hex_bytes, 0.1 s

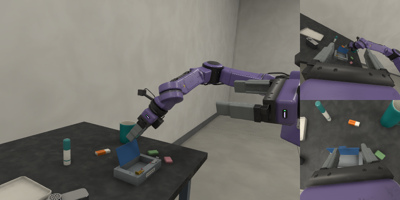R -42 265 772, -56 79 22, 37 0 93, 68. L 183 64 464, -75 7 65, 59 -37 72, 94. Camera 391, 1 17 99, 100 -5 0

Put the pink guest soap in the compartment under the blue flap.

74887C7C088D866770476800800800800800800000
